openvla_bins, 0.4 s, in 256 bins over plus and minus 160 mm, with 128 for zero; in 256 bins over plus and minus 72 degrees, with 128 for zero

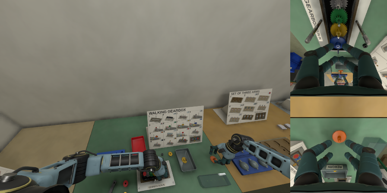R 470 402 643, -17 76 63, 14 65 -75, 31, tips 18 -24 131, 19 23 132, -19 24 131, -19 -24 131. L 105 440 581, 38 68 63, -13 -63 77, 19, tips 18 16 131, 19 -19 132, -19 -8 129, -19 9 129. Base. Camera 780, 0 -76 -66

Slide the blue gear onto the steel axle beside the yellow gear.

128 128 128 128 128 128 70 128 128 128 128 128 128 128 128 128 128 128 128 128 132 131 128 128 128 9 128 128 128 128 128 128 128 128 128 128 128 128 128 128 128
